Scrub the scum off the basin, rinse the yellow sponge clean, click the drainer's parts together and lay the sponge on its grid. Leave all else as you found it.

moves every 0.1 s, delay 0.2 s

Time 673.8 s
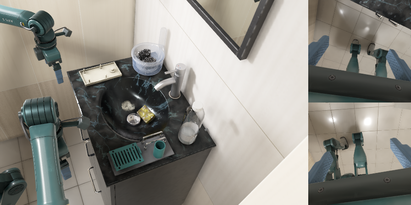C551 R452676336500600500556500417110e465655271 L424691434501600500556500417110e352645454

hold
L497499493
L492498482
L488497470
L484496461
L484497462
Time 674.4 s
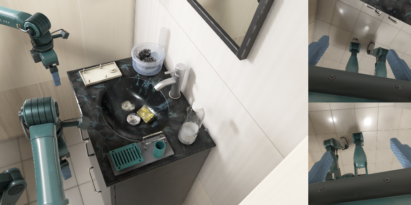C551 R452676336500600500556500417110e465655271 L421690429501600500556500417110e351645455

L487497470
L492498481
hold
hold
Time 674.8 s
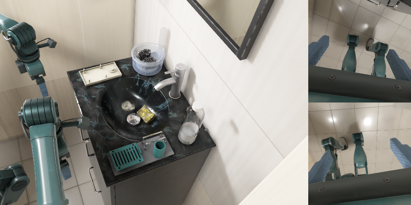C551 R452676336500600500556500417110e465655271 L415689415501600501556500417110e351643454

hold
B504501500
B514505500
B527510501
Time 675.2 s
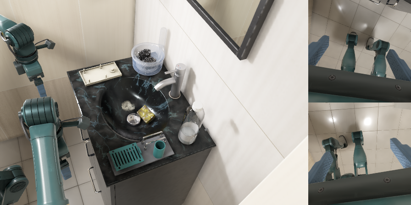C551 R452676336500600500556500417110e465655271 L414689414501600500556500417110e351643454

B540515501
B549518501
B554520501
B556521501
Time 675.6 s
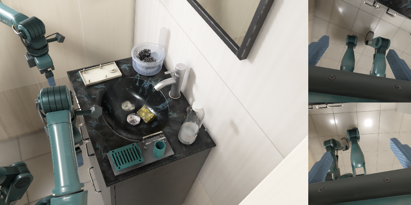C551 R460676348501600501556500417110e472655280 L422689425501600500557500418110e357643463

B554520501
B548518501
B538515501
B527510500
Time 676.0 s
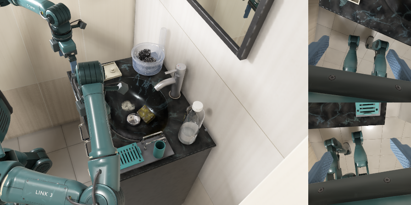C551 R475676369500600500556500417110e487655301 L437689447501600500557500418110e372643484

B514505500
hold
hold
hold
